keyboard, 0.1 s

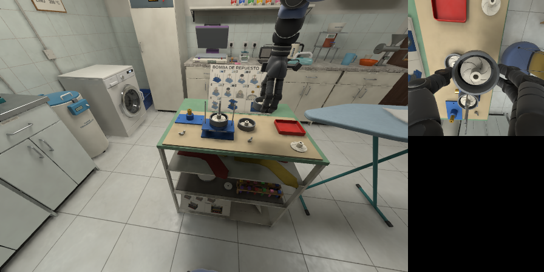R 262 257 545, 0 100 0, -15 0 -99, 88, tips 0 -58 177, 15 53 178, -15 52 178. Base. Camera 465, 0 63 78, 100 0 0

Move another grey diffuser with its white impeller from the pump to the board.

> d17 f15 s5 x15
